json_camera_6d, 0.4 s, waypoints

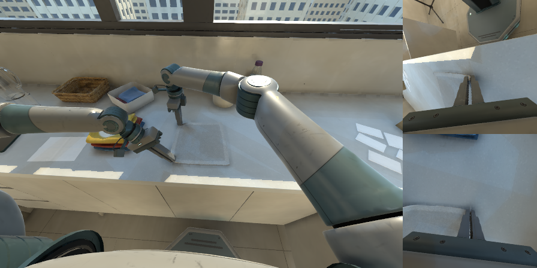R -117 -63 730, 0 67 74, 14 -73 66, 4. L -127 104 574, 57 57 59, -82 36 45, 8. Base. Head 6 48. Camera 521, 0 -67 -74
{"right": {"position": [-0.117, -0.063, 0.730], "rotation": [-0.991, -0.101, 0.090, 0.136, -0.735, 0.664], "gripper": 0.004}, "left": {"position": [-0.127, 0.104, 0.574], "rotation": [-0.044, 0.739, -0.672, -0.820, 0.358, 0.447], "gripper": 0.008}, "base": [0.000, 0.000, 0.000], "head": [0.100, 0.829]}

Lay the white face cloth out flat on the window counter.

{"right": {"position": [-0.119, -0.065, 0.730], "rotation": [-0.995, -0.074, 0.067, 0.100, -0.737, 0.669], "gripper": 0.031}, "left": {"position": [-0.139, 0.103, 0.571], "rotation": [-0.044, 0.738, -0.674, -0.826, 0.353, 0.440], "gripper": 0.027}, "base": [0.000, 0.000, 0.000], "head": [0.100, 0.829]}
